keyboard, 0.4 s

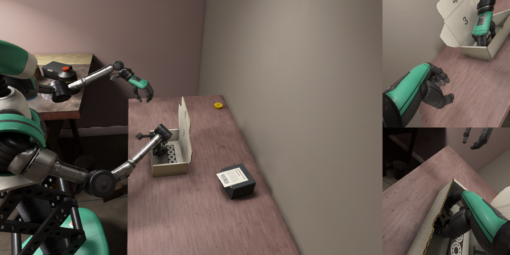R -107 926 970, 0 100 2, -18 -2 98, 60, tips 14 9 124, 23 85 125, 6 84 125, -10 41 65, -22 40 58. L -208 814 1235, 21 98 -7, -93 22 29, 29, tips 15 -24 124, 21 -69 126, 4 -69 125, -12 -70 122, -27 -72 109. Base. Camera 1805, 4 63 78, 100 -6 0

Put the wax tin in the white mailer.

R> r32 s2 i2 j1 ring 0 -1 1 little 1 -1 1
